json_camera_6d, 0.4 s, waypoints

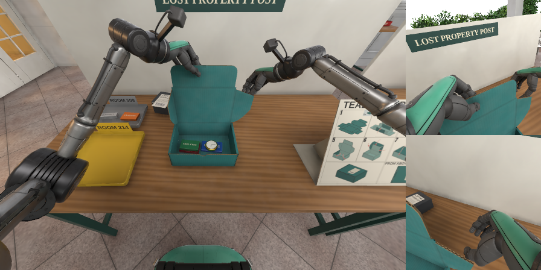R 175 -168 564, -46 60 66, 2 -73 68, 32, tips 15 23 124, 21 70 125, 4 70 125, -13 71 121, -27 73 109. L -18 -205 463, 54 44 72, -12 89 -45, 0, tips 17 -43 124, 22 -56 126, 5 -52 125, -13 -49 121, -28 -50 109. Base. Head 0 39. Camera 1279, 0 -68 -73
{"right": {"position": [0.175, -0.168, 0.564], "rotation": [-0.886, -0.327, -0.329, 0.018, -0.733, 0.680], "gripper": 0.032, "thumb": [0.015, 0.023, 0.124], "index": [0.021, 0.070, 0.125], "middle": [0.004, 0.070, 0.125], "ring": [-0.013, 0.071, 0.121], "little": [-0.027, 0.073, 0.109]}, "left": {"position": [-0.018, -0.205, 0.463], "rotation": [0.836, -0.156, -0.526, -0.117, 0.886, -0.448], "gripper": 0.000, "thumb": [0.017, -0.043, 0.124], "index": [0.022, -0.056, 0.126], "middle": [0.005, -0.052, 0.125], "ring": [-0.013, -0.049, 0.121], "little": [-0.028, -0.050, 0.109]}, "base": [0.000, 0.000, 0.000], "head": [0.002, 0.682]}

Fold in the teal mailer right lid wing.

{"right": {"position": [0.175, -0.169, 0.566], "rotation": [-0.886, -0.327, -0.328, 0.019, -0.732, 0.681], "gripper": 0.032, "thumb": [0.015, 0.023, 0.124], "index": [0.021, 0.071, 0.125], "middle": [0.003, 0.071, 0.126], "ring": [-0.013, 0.070, 0.121], "little": [-0.027, 0.072, 0.109]}, "left": {"position": [-0.017, -0.198, 0.474], "rotation": [0.841, -0.161, -0.517, -0.118, 0.878, -0.465], "gripper": 0.000, "thumb": [0.022, -0.083, 0.098], "index": [0.020, -0.031, 0.114], "middle": [0.005, -0.039, 0.118], "ring": [-0.012, -0.043, 0.119], "little": [-0.028, -0.050, 0.109]}, "base": [0.000, 0.000, 0.000], "head": [0.002, 0.682]}
